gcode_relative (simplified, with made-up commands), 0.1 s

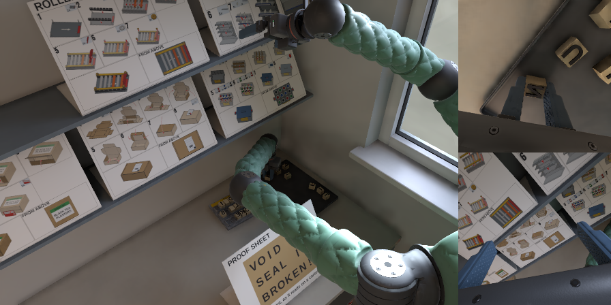R 590 440 945, 69 52 -51, 29 -84 -46, 110. L 981 324 26, 0 -1 -100, -55 -84 1, 25. Base. Camera -372 644 1442, 74 -8 -67, -15 -99 -5

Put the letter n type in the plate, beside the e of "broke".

T2 G91 G1 X-0.2 Y0.1 Z4.3 A0.0 B0.0 C0.0 S0.0
